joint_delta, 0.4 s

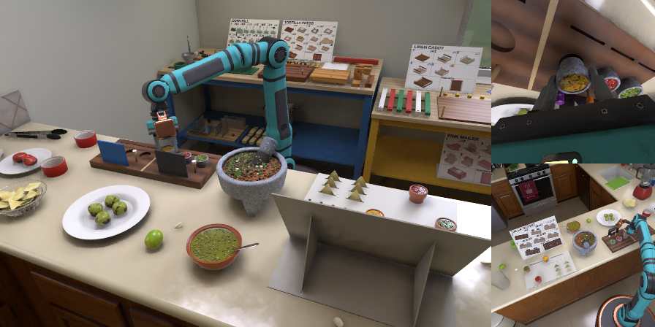R joints 12 -1 99 18 77 -77, 669 -58 69, 14 27 -95, -88 48 0, 51. Base. Camera 1301 983 738, -60 -59 -54, -68 73 -5

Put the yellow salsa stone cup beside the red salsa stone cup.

R500501510501490496490 B500500500
